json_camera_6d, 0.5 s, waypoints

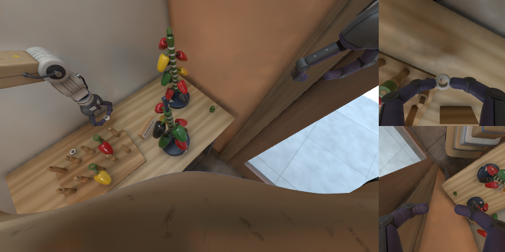R 264 -100 295, -1 31 95, -100 8 -4, 39, tips 0 -28 130, 0 27 131. L -392 -35 650, 0 44 90, 34 -85 41, 20, tips 0 20 129, 0 -16 130. Base. Camera 1436, 0 -45 -89
{"right": {"position": [0.264, -0.100, 0.295], "rotation": [0.092, 0.947, -0.306, -0.996, 0.084, -0.042], "gripper": 0.039, "thumb": [0.000, -0.028, 0.130], "index": [0.000, 0.027, 0.131]}, "left": {"position": [-0.392, -0.035, 0.650], "rotation": [-0.940, -0.308, 0.144, 0.340, -0.846, 0.411], "gripper": 0.020, "thumb": [0.000, 0.020, 0.129], "index": [0.000, -0.016, 0.130]}, "base": [0.000, 0.000, 0.000]}

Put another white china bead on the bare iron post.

{"right": {"position": [0.265, -0.100, 0.295], "rotation": [0.092, 0.948, -0.306, -0.996, 0.083, -0.043], "gripper": 0.039, "thumb": [0.000, -0.028, 0.130], "index": [0.000, 0.028, 0.131]}, "left": {"position": [-0.257, -0.075, 0.511], "rotation": [-0.896, -0.402, 0.190, 0.445, -0.799, 0.406], "gripper": 0.005, "thumb": [0.000, 0.009, 0.124], "index": [0.000, 0.001, 0.120]}, "base": [0.000, 0.000, 0.000]}
